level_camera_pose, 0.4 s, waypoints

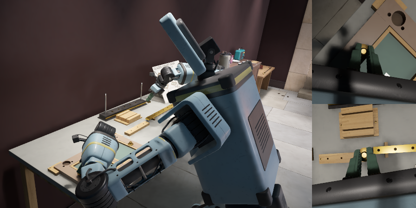R -3 540 1451, -47 85 23, 43 0 90, 12. L -265 656 869, -48 88 3, 7 0 100, 12. Base. Camera 707, 3 37 93, 100 -8 0
R499635613453585523543500590012 L434664467452588503507500600012 B500500500

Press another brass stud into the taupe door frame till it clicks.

R499635613453585523543500590000 L434667467452588503507500600000
